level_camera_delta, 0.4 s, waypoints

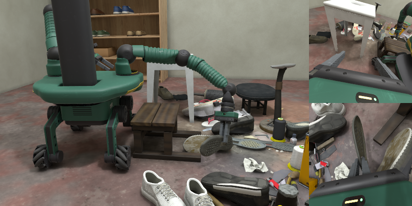R 332 575 1159, -18 90 -40, -68 18 71, 11. L -328 296 1799, 81 58 -6, -9 1 -100, 110. Base. Camera 687, -1 30 95, 100 3 0

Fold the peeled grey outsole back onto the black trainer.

R480500519505534499498 L500500500500500500500 B500500500
